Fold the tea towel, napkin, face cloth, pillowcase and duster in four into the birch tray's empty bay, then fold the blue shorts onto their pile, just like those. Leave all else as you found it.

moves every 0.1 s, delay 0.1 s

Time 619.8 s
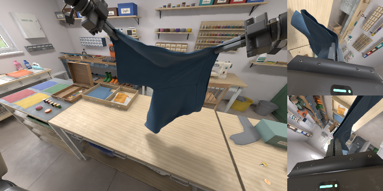C535 R573522351435548559488570430003e637516253 L473512369549566558514429569003e394498301

B500500568
B500500573
L498500499 B500500576
R499499499 B500500580
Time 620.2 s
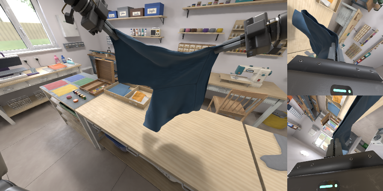C535 R573522351435548559488570430003e637516253 L473512369549566558514429569003e394498301

L499499498 B500500583
B500500585
B500500587
B500500588
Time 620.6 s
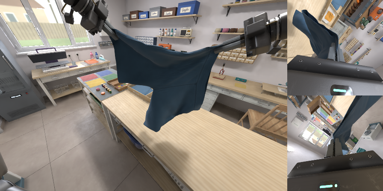C535 R572522351435548559488570430003e638516249 L473512369549566558514429569003e397498304

B500500589
B500500589
B500500587
B500500585
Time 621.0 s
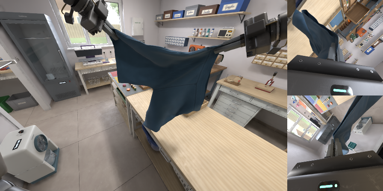C535 R572522351435548559488570430003e638516249 L473512369549566558514429569003e397498304

B500500584
B500500581
B500500577
B500500573
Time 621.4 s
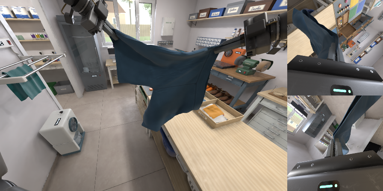C535 R572522351435548559488570430003e638516250 L473512369549566558514429569003e397498304

B500500570
B500500565
B500500560
B500500554
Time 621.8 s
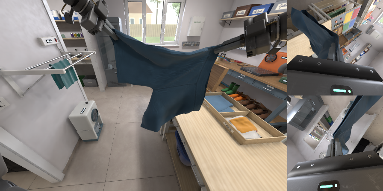C535 R572522351435548559488570430003e638516251 L473512369549566558514429569003e396498303

L501499499 B500500548
R502500498 B500500542
B500500535
B500500528
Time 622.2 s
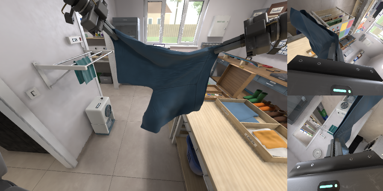C535 R573522351435548559488570430003e638516252 L473512369549566558514429569003e396498302

L502500499 B500500521
R501499499 B500500514
R502499499 L502499500 B500500507
L501499500 B504500502
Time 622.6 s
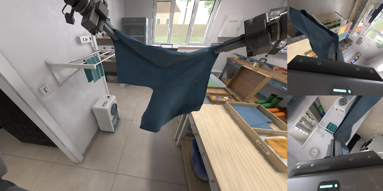C535 R573522351435548559488570430003e638516253 L474513369549566558514429569003e395498301

B514500500
B527500500
R501502505500500500500 B539500500
B549500500
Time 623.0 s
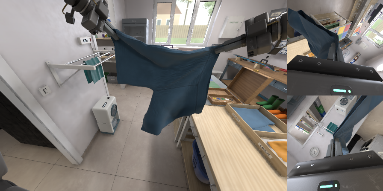C534 R573521351435547560488571431003e637516254 L474512369549565558514428568003e395498302

B558500500
B562500500
B565500500
B565500500
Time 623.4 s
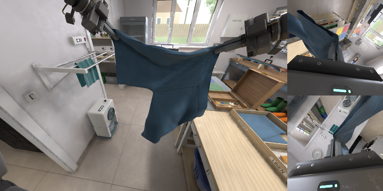C535 R573522351435548559488571430003e636516249 L474513369549566557514429569003e394498297

B562500501
B556500501
B549500500
B538500500
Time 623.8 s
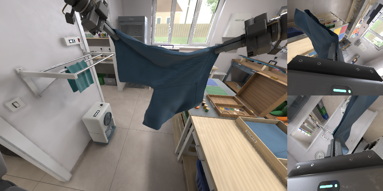C535 R573523351435548559488570430003e636516250 L474513369549566557514429569003e394498298

B526500500
B513500500
R499496492 B503500498
B499500492
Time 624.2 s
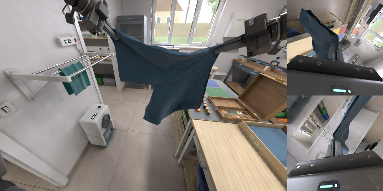C535 R573523351435548559488570430003e637516252 L474513369549566557514429569003e394498300

B499500484
B500500475
L503501503 B500500468
R504501502 B500500461
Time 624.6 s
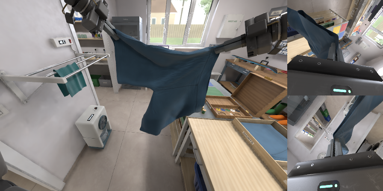C535 R573522351435548560488571430003e637516255 L474512369549565558514429569003e394498300

R503500499 L503499499500501500500 B500500455
L501498497 B500500448
R500498496 B500500442
B500500437
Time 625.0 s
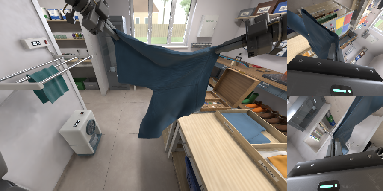C535 R573522351435548559488571430003e637516256 L474512369549566557515429569003e393498299

L501500500 B500500432
R502500500500501500500 B500500427
B500500422
B500500418
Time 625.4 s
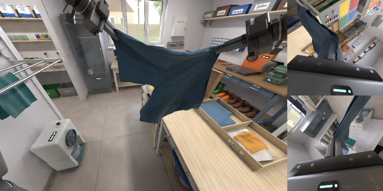C535 R573522351436548560488571430003e637516256 L474513369549566557515429569003e393498298

L501498497 B500500417
B500500415
B500500413
B500500413
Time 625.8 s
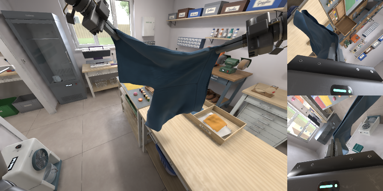C535 R574522351436548560487571430003e636516257 L474512369549566557515429569003e392498298

B500500413
B500500414
B500500416
B500500418
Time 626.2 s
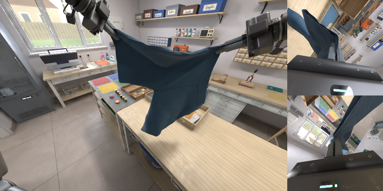C535 R574522351436548560487571430003e637516253 L474512369549566557515429569003e395498301

B500500419
B500500423
B500500428
B500500433
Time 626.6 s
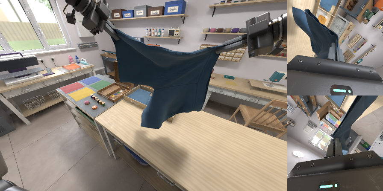C535 R574522351436548560487571430003e636516256 L474512369549566557515429569003e393498299

B500500437
R499499499 B500500444
B500500450
R498499500 L498500499 B500500456
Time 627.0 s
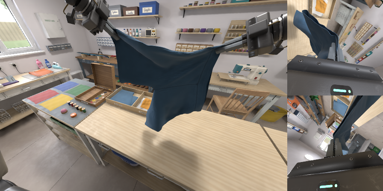C535 R573522351436548560487571430003e637516253 L474512369549566557515429569003e395498301

B500500463
B500500471
L497499500 B500500478
B500500485
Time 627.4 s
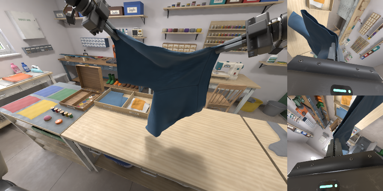C535 R573522351436548560487571430003e637516254 L474512369549566557515429569003e394498301

R498500500 L497499499
hold
hold
R499499500
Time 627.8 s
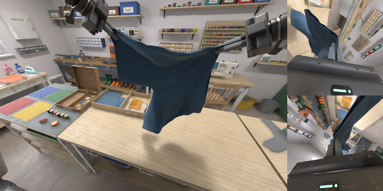C535 R573522351436548560487571430003e637516253 L474512369549565557515429569003e395498301

hold
hold
hold
hold
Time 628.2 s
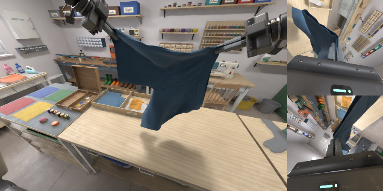C535 R573522351436548560488571430003e637516253 L474512369549565557515429569003e395498301

hold
hold
hold
hold
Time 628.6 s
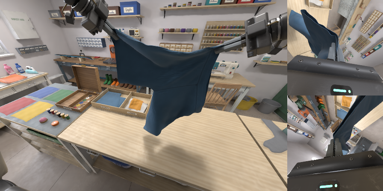C535 R573522351436548560488571430003e637516253 L474512369549565557515429569003e395498301

hold
R501497511503501497500 L501505508503499498500
R501494523507502493500 L502511517506498496500
R501493531509504491500 L501515524508497494500
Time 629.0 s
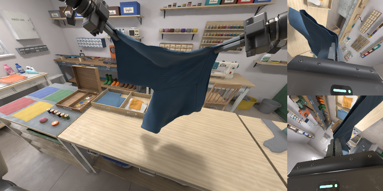C535 R573522354437548561489573432003e636516254 L474514371550563559513427567003e394499302

R500493532509504491500 L500515525508497494500
R501493531508504491500 L501515524508497494500
R502492529509504491500 L503514522508497494500
R504493528509504492500 L503513521508497494500
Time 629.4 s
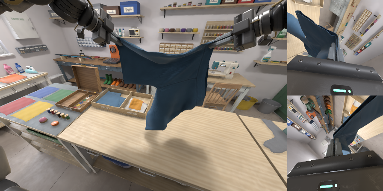C535 R574519366446548569496580441003e630511260 L475520380552553567504420560003e391507306

R503493529509504492500 L503513521508497494500
R502493530509504491500 L502514522508497494500
R501493530509504491500 L502515523508497495500e495517509
R501493530509504491500 L501515523508497495500e496517509
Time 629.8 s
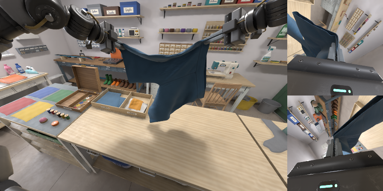C535 R575517378456546577503587451003e623509266 L476526389553541574495414551003e387515311

R502493530509504491500 L502514523508497494500e496519509
R503493529509504491500 L503514522508497494500
R503493529509504492500 L503514522509497494500
R502493530509504492500 L503514523509497494500
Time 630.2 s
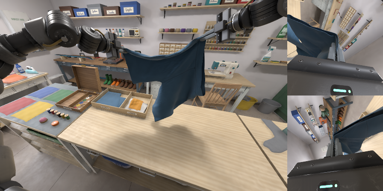C535 R576514390465541584512591460003e615507272 L478531399552529580486410541003e387522315

R502493530509504491500e478499515 L502515523508497494500
R502493530509504491500e477499515 L502514523508497494500
R502492529510504491500 L502514522508496494500
R502492529510504491500 L502514522508496494500
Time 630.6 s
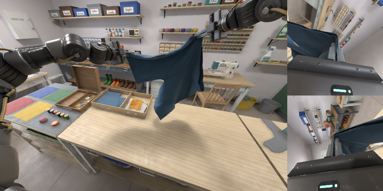C535 R577512402474535590521593470003e606507279 L479537408550516585478408531003e387531319

R502493527509503492500 L502513521508497495500
R502496518505502495500 L501509514505498496500
R501498507
R500498499501501499500
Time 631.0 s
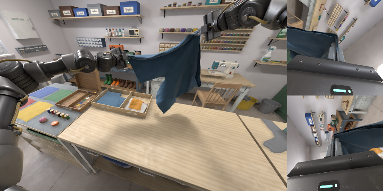C535 R577510411480529593529593477003e597510285 L479542415548506588470407523003e389540323

L501497496501500500500
hold
hold
hold
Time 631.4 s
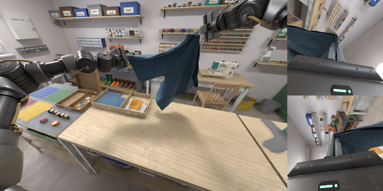C535 R577510411481529594529593478003e597509286 L480542415548505588470407522003e389540324

R500500501
R501500501 L499500501
hold
hold
